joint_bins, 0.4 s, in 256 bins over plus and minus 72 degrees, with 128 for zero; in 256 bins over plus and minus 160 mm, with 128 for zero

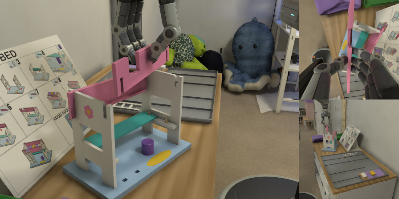R joints -70 46 -41 86 12 70 17, 525 418 290, 4 -2 -100, 97 -24 4, 3, tips 0 -14 175, 30 12 178, 0 13 177, -30 13 178. Torso joints 836. Base. Camera 415 998 429, 16 -91 -39, -98 -18 1

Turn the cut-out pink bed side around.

124 131 123 130 135 125 151 0 128 128 128 128 128 128 128 128 128 128 128 128 128 128 128 128
